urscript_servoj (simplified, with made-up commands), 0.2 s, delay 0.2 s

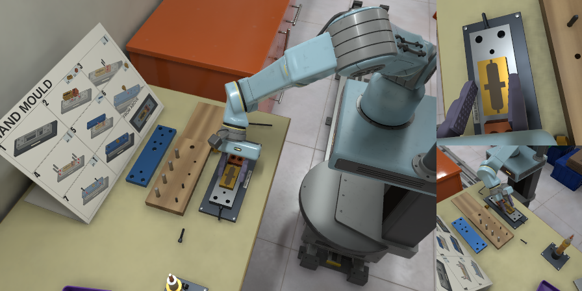R joints -65 53 -45 117 85 79 17, 442 379 781, 0 69 -73, 100 0 0, 42. Torso joints 428. Camera 289 852 1520, 21 -58 -79, -95 -33 -1
servoj([-1.1414, 0.9292, -0.7854, 2.0348, 1.4825, 1.3761, 0.2950])
rq_move(105)
set_torso([0.428])

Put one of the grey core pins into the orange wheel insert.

servoj([-1.1403, 0.9269, -0.7872, 2.0291, 1.4781, 1.3749, 0.3013])
